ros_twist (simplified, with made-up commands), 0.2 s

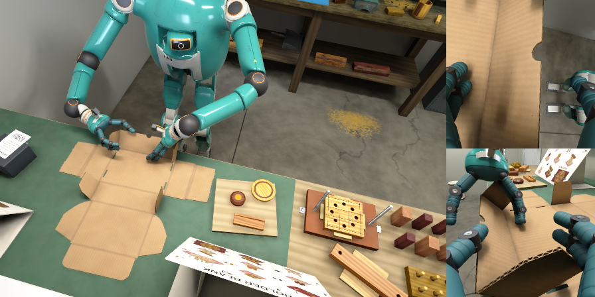R 568 -97 79, 28 95 -15, 96 -28 6, 76, tips 0 -47 146, 12 46 147, -12 46 147. L 534 15 38, -13 -63 -77, -98 -3 18, 119, tips 0 69 145, 12 -68 146, -12 -67 147. Base. Camera 1192 344 962, -60 -6 -80, -18 98 7

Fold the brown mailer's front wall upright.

right_twist: {linear: {x: -0.008, y: 0.001, z: -0.019}, angular: {x: 0.00, y: -0.23, z: 0.01}}
right_gripper: {position: 0.076}
right_thumb: {thumb_x: 0.000, thumb_y: 0.000, thumb_z: 0.000}
right_index: {index_x: 0.000, index_y: 0.000, index_z: 0.000}
right_middle: {middle_x: 0.000, middle_y: 0.000, middle_z: 0.000}
left_twist: {linear: {x: 0.000, y: 0.000, z: 0.000}, angular: {x: 0.00, y: 0.00, z: 0.00}}
left_gripper: {position: 0.104}
left_thumb: {thumb_x: 0.000, thumb_y: 0.000, thumb_z: 0.000}
left_index: {index_x: 0.000, index_y: 0.000, index_z: 0.000}
left_middle: {middle_x: 0.000, middle_y: -0.005, middle_z: -0.004}
cmd_vel: {linear: {x: 0.000, y: 0.000}, angular: {z: 0.00}}
